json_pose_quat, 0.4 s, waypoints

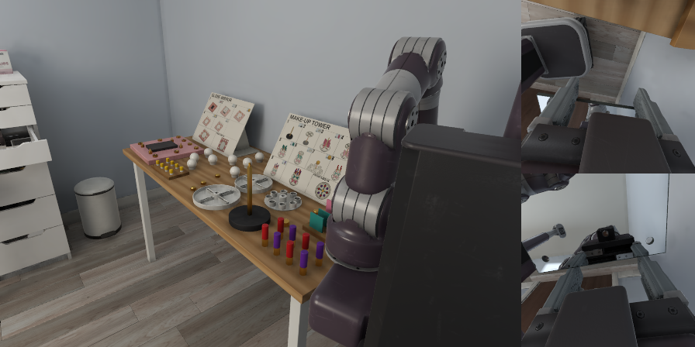R 329 -83 121, 2 8 -100, 96 -27 0, 80. L 392 136 124, -2 -8 -100, 96 -27 0, 80. Base. Camera -498 56 600, 77 50 -40, 55 -83 1
{"right": {"position": [0.329, -0.083, 0.121], "rotation": [0.025, -0.796, -0.604, -0.030], "gripper": 0.080}, "left": {"position": [0.392, 0.136, 0.124], "rotation": [0.026, 0.796, 0.605, -0.031], "gripper": 0.080}, "base": [0.000, 0.000, 0.000]}

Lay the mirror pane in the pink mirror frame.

{"right": {"position": [0.333, -0.076, 0.123], "rotation": [0.031, -0.801, -0.597, -0.040]}, "left": {"position": [0.389, 0.130, 0.124], "rotation": [0.032, 0.795, 0.604, -0.039]}, "base": [-0.017, 0.001, 0.003]}
